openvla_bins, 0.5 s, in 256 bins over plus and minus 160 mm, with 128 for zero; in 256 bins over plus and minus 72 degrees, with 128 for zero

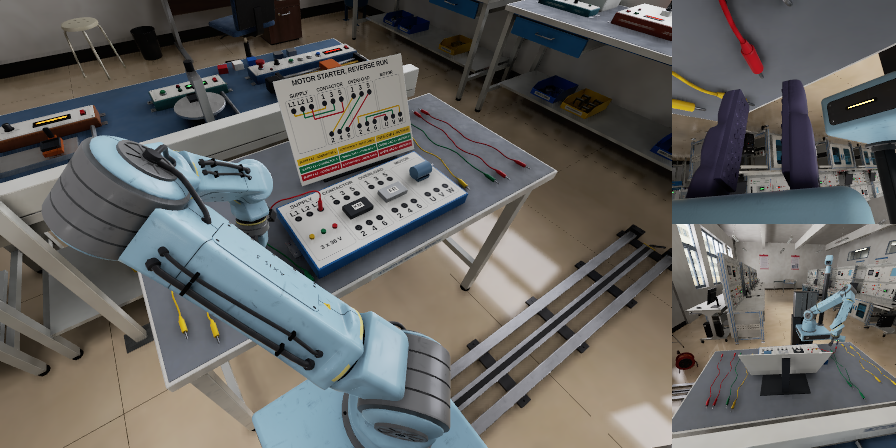R -178 94 722, 0 90 44, 100 0 0, 24. Base. Head -32 49. Camera 1481, 0 -65 -76

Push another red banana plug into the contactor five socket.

123 141 137 127 130 130 84 128 128 128 128 128
